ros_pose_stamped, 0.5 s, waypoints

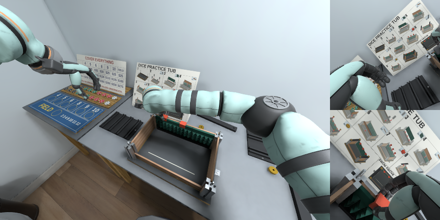R 544 111 125, 0 1 -100, 97 -23 0, 17, tips 12 24 104, 20 54 105, 5 54 105. L 429 333 322, 0 0 -100, -100 0 0, 40, tips 13 -13 105, 20 -65 106, 6 -66 106. Base. Camera 169 20 517, 72 17 -67, 20 -98 -3
right_pose: {position: {x: 0.5440, y: 0.1106, z: 0.1249}, orientation: {x: -0.783, y: -0.622, z: -0.004, w: 0.004}}
right_gripper: {position: 0.0172}
right_thumb: {thumb_x: 0.0122, thumb_y: 0.0239, thumb_z: 0.1041}
right_index: {index_x: 0.0197, index_y: 0.0536, index_z: 0.1051}
right_middle: {middle_x: 0.0054, middle_y: 0.0539, middle_z: 0.1050}
left_pose: {position: {x: 0.4294, y: 0.3325, z: 0.3219}, orientation: {x: 0.706, y: -0.708, z: 0.001, w: 0.001}}
left_gripper: {position: 0.0403}
left_thumb: {thumb_x: 0.0128, thumb_y: -0.0128, thumb_z: 0.1048}
left_index: {index_x: 0.0197, index_y: -0.0654, index_z: 0.1056}
left_middle: {middle_x: 0.0057, middle_y: -0.0661, middle_z: 0.1057}
base: {forward: 0.0000, left: 0.0000, turn_left: 0.000}

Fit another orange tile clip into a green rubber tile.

right_pose: {position: {x: 0.5440, y: 0.1106, z: 0.1189}, orientation: {x: -0.783, y: -0.622, z: -0.004, w: 0.004}}
right_gripper: {position: 0.0035}
right_thumb: {thumb_x: 0.0132, thumb_y: 0.0375, thumb_z: 0.1002}
right_index: {index_x: 0.0189, index_y: 0.0456, index_z: 0.1028}
right_middle: {middle_x: 0.0046, middle_y: 0.0474, middle_z: 0.1028}
left_pose: {position: {x: 0.4301, y: 0.3323, z: 0.3223}, orientation: {x: 0.706, y: -0.708, z: 0.001, w: 0.001}}
left_gripper: {position: 0.0406}
left_thumb: {thumb_x: 0.0129, thumb_y: -0.0126, thumb_z: 0.1048}
left_index: {index_x: 0.0197, index_y: -0.0655, index_z: 0.1055}
base: {forward: 0.0003, left: -0.0001, turn_left: 0.000}
